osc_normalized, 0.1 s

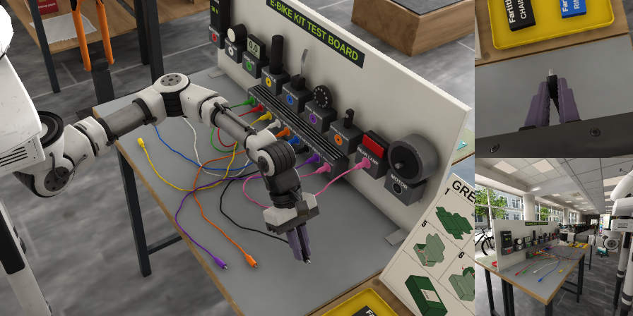R 655 -408 102, 0 -50 -86, -100 -2 1, 12. Base. Camera 141 -952 1036, 40 63 -67, 84 -54 0

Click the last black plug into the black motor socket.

[0.046, -0.001, 0.071, 0.003, 0.006, 0.110, 1.00, 0.000, 0.000, 0.000]
